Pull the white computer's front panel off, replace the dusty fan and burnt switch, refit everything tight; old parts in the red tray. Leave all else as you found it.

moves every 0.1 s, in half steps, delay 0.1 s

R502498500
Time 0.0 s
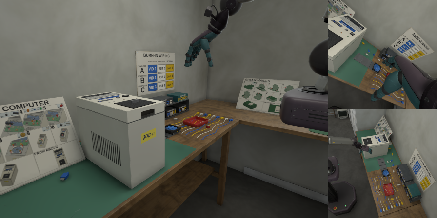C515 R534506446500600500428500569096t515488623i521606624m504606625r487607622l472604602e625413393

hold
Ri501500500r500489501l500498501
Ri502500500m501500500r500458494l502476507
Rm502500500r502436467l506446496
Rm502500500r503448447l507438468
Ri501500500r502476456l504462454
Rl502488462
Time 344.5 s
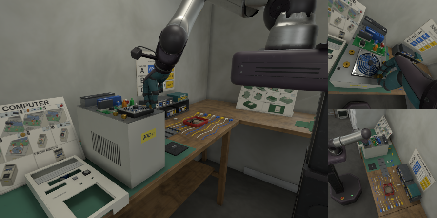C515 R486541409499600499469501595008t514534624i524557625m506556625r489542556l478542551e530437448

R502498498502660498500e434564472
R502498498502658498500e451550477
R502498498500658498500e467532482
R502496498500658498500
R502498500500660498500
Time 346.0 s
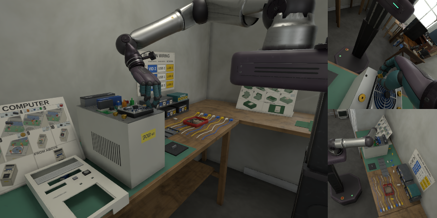C515 R486541410501600500569500427008t514535624i524557625m506557625r490543556l478542551e537452459

hold
hold
R504498499500516502500t503516495i498495498m500495498
R504498499500532502500
R504498499500546502500
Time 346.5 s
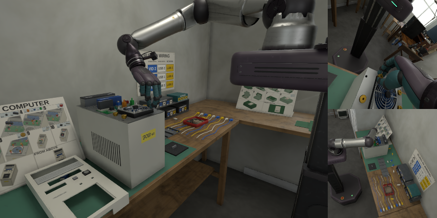C515 R486541410500600500563500422008t516535624i524557625m506557625r490543556l478542551e539452460

R504498499500550500500
R504498499500552500500
R504498499500552500500
R504498499500544500500
R504498499500532500500
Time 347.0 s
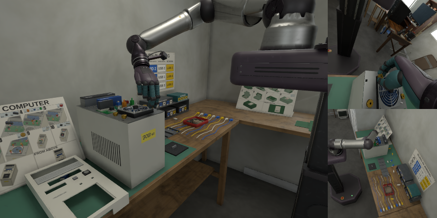C515 R486541410500600500534500406008t515535624i524557625m506558625r490543556l478542551e547450464

R504498499500524502500
R504498499500520502500m499493497
R505498497500518502500
R505500497500518500500
R503500496500518500500
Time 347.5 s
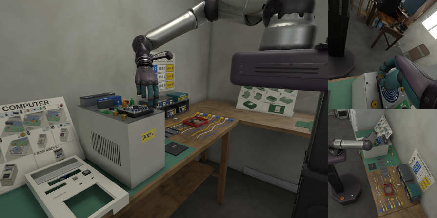C515 R487541410500600500520500402008t514535624i524557625m506558626r490543556l478542551e551449465

R503498496500518500500
R503498496500518500500e517504507
R503498496500518502500
R505500497500518502500e522516512
R503500496500518502500
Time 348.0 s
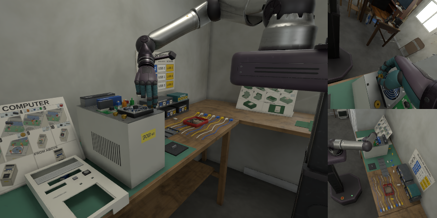C515 R487541410500600500507500400008t514535624i524557625m506558625r490543556l478542551e554449466

R503498496500528500500e527508511
R502498498500536500500
R503498496500532500500
hold
hold
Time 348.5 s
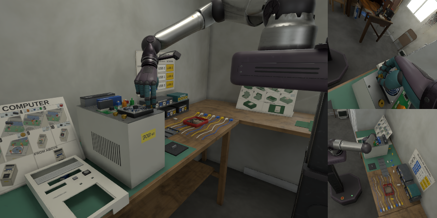C515 R487541410501600500489500401008t513535624i523557625m506558626r490543556l478542551e559449467

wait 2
Rt506512496i500497499m500494497
R502498498502496502500t502504499i500499500m500498499
R502498498502470502500t500499500i500501500m500501500
R503498496500436502500t500497500i499503500m500503500
R500496498500398500500t500495500i500505500m500505500
